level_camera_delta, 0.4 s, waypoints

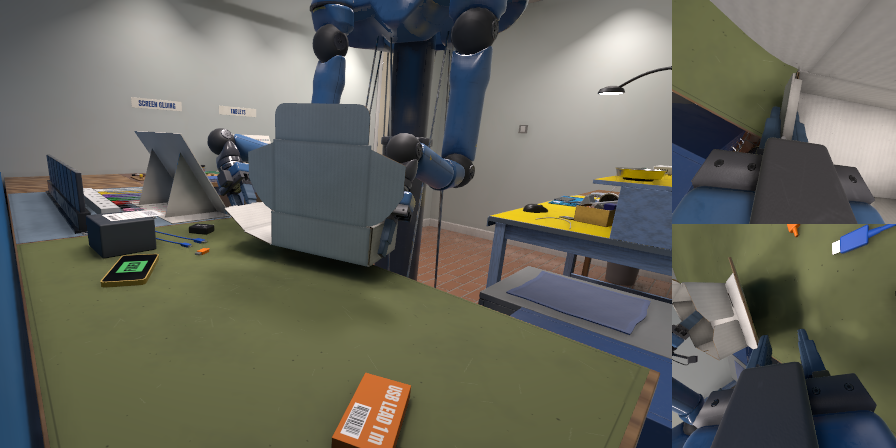R -227 198 932, 42 77 -47, -70 61 37, 39. L 92 214 691, -25 86 -44, -89 -3 45, 13. Base. Camera 272, 1 23 97, 100 -4 0

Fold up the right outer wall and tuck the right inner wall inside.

R562474460494504498501 L499528500499500499491 B500500500
